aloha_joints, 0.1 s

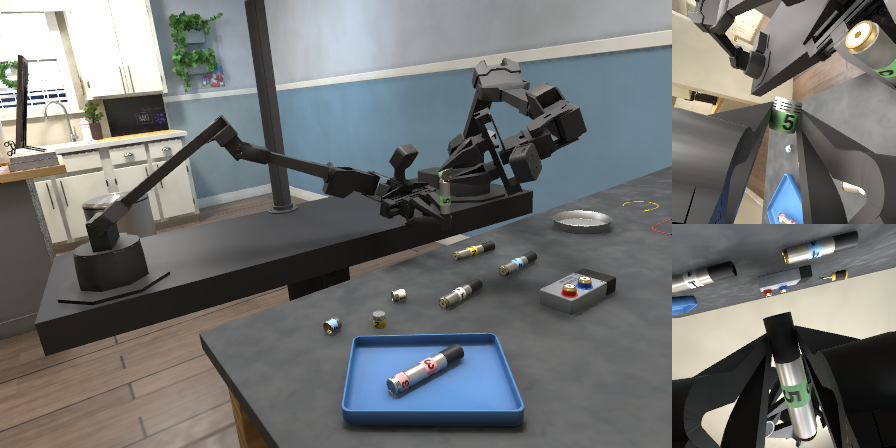R joints 78 58 55 -86 60 107, 366 131 103, 94 25 -25, -26 96 -2, 19. L joints 25 45 55 66 102 -5, 427 94 204, -63 -68 -36, 10 39 -92, 19. Camera 1051 -428 370, -87 41 -29, 45 89 -10
[0.445, 0.788, 0.957, 1.147, 1.785, -0.089, 0.29, 1.363, 1.009, 0.960, -1.501, 1.046, 1.869, 0.29]

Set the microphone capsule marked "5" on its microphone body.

[0.416, 0.698, 1.194, 1.285, 1.747, 0.093, 0.14, 1.363, 1.009, 0.960, -1.501, 1.046, 1.869, 0.14]
